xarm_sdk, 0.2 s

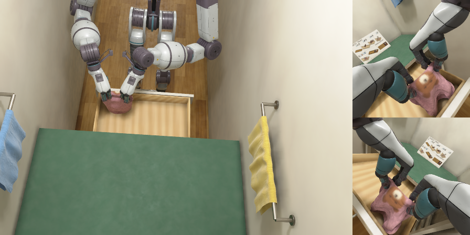R 444 -214 859, 0 8 -100, 94 33 3, 4, tips 21 44 154, 29 71 155, 5 66 155. L 446 -111 860, 1 -8 -100, -94 33 -3, 5, tips 22 -42 153, 30 -69 155, 6 -66 155. Base. Camera 1339 0 2385, -46 9 -88, -2 99 11
right.set_servo_cartesian([443.9, -214.2, 859.4, 178.3, -4.3, 109.3])
right.set_gripper_position(30)
right.move_thumb(20.7, 44.4, 153.5)
right.move_index(29.2, 71.5, 154.9)
right.move_middle(5.3, 66.4, 155.0)
left.set_servo_cartesian([446.3, -110.6, 859.8, -178.1, -4.2, -109.6])
left.set_gripper_position(34)
left.move_thumb(21.8, -42.2, 153.5)
left.move_index(29.6, -68.8, 155.4)
left.move_middle(5.8, -65.9, 154.9)
base.move(0.0, 0.0, 0.0)

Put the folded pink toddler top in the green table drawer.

right.set_servo_cartesian([449.9, -214.8, 845.4, 178.3, -4.3, 109.3])
right.set_gripper_position(0)
right.move_thumb(24.0, 72.3, 143.0)
right.move_index(28.9, 53.4, 147.8)
right.move_middle(6.8, 56.8, 150.3)
left.set_servo_cartesian([453.2, -110.2, 845.8, -178.4, -4.3, -109.7])
left.set_gripper_position(0)
left.move_thumb(24.6, -69.7, 142.9)
left.move_index(28.9, -49.3, 147.3)
left.move_middle(6.6, -56.4, 150.1)
base.move(0.1, 0.0, 0.0)
